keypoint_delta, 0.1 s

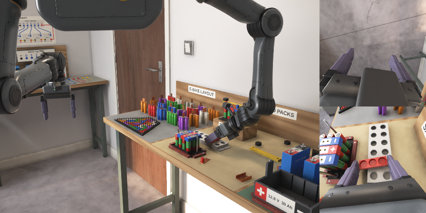R 225 481 1206, -51 65 57, 75 0 66, 71. L -395 339 1114, 0 100 0, 98 0 18, 94. Base. Camera 523, -1 27 96, 100 2 0

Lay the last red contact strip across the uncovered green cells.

R493481511522522490510523477 L500500500 B500500500
